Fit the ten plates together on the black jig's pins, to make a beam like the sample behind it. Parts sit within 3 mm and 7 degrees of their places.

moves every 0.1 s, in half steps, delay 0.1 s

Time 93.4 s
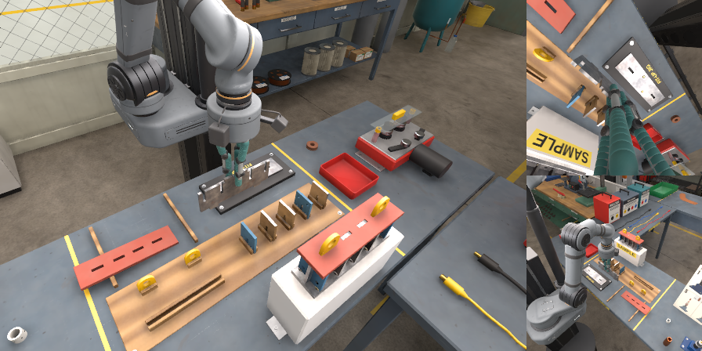C544 R493621375500600499438501579011e449519405

R524516582
R520512564
R513510541
R507506521500498500500
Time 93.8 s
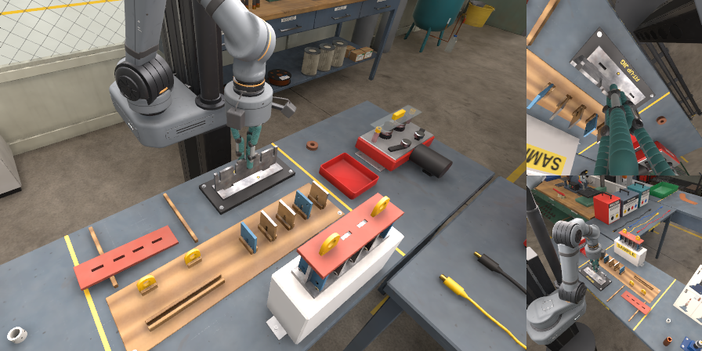C544 R498624390500600500438500579011e452519410

hold
R500498502
hold
hold
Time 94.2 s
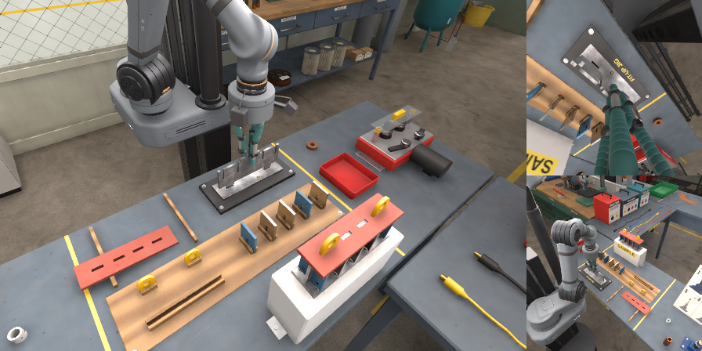C544 R499626393500600500438500578011e453519411

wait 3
R500498502
R500500502
R499504504
R498508502
R500508500
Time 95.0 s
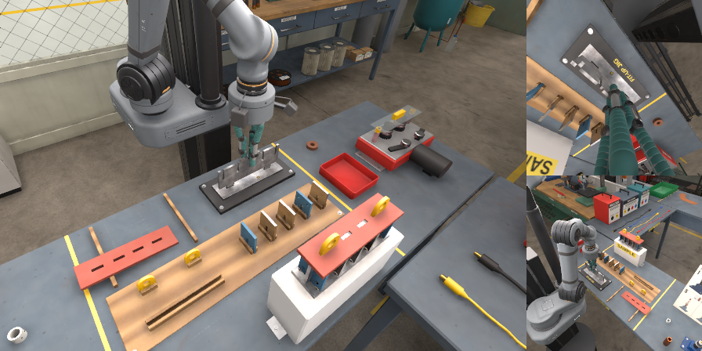C544 R499626393500600500438500578011e453519411

R500508500
R500510500
R500510500500500500500
hold
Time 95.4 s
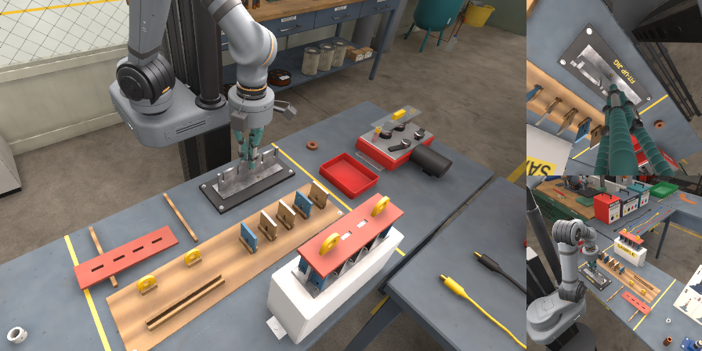C544 R498629393500600500438500578011e455519410

hold
R500498500
hold
hold
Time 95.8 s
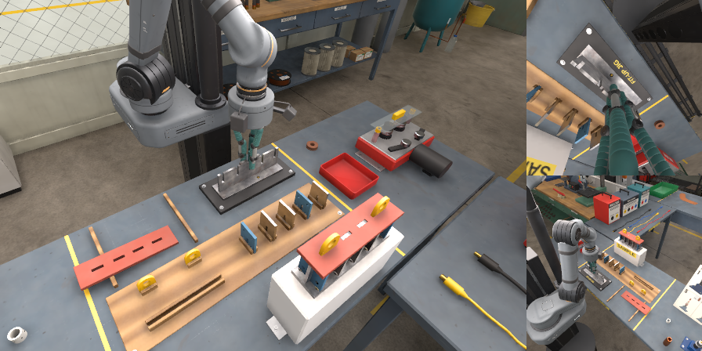C544 R498629393500600500438500578011e455519410

hold
R500500500500500500514
hold
hold
